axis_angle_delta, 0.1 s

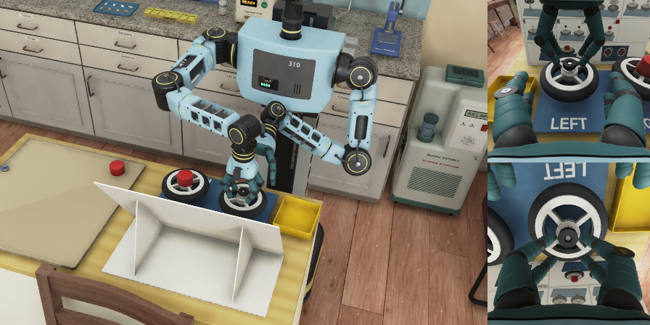R 479 -7 108, 0 0 -100, 7 100 0, 39, tips 19 -28 131, 19 27 131, -19 27 131, -19 -27 131. L 388 -5 108, 93 -1 -37, -1 -100 0, 112, tips 19 66 131, 19 -66 131, -19 -66 131, -19 66 131. Base. Camera 1495 290 1112, -73 -21 -64, -31 95 4

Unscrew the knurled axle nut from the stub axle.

right position: 0.0 -0.1 -0.8; rotation: 0.78 -0.63 0.01 0.1; gripper: 3.9; thumb: 0.0 0.0 0.0; index: 0.0 0.0 0.0; middle: 0.0 0.0 0.0; ring: 0.0 0.1 0.0
left position: 0.0 0.0 0.0; middle: 0.0 0.0 0.0; ring: 0.0 0.0 0.0
base: 0.0 0.0 0.0
